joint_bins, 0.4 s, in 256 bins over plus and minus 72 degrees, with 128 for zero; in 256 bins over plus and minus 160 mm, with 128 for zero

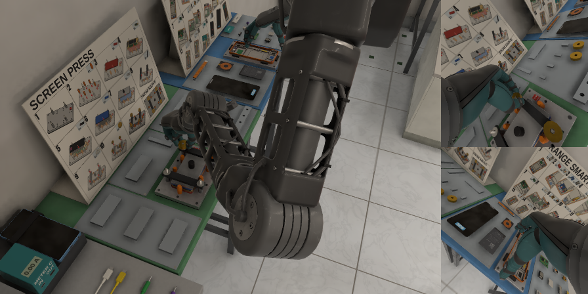R joints -67 -6 23 137 40 -39 -33, 160 -336 90, 0 0 -100, 100 0 0, 96, tips 15 -12 123, 21 106 124, 4 106 125, -13 107 122. L joints 2 49 -58 122 3 -48 37, 311 112 58, 1 1 -100, -82 58 0, 13, tips 25 -34 123, 23 -64 125, 8 -61 125, -10 -43 56. Torso joints 565. Base. Camera 83 781 801, 13 -67 -73, -98 -21 2

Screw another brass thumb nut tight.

128 128 128 128 128 128 128 255 128 128 128 128 128 128 128 128 128 128 128 128 131 130 126 128 133 131 121 0 128 128 128 128 126 129 128 128 127 128 128 128 128 128 128 128
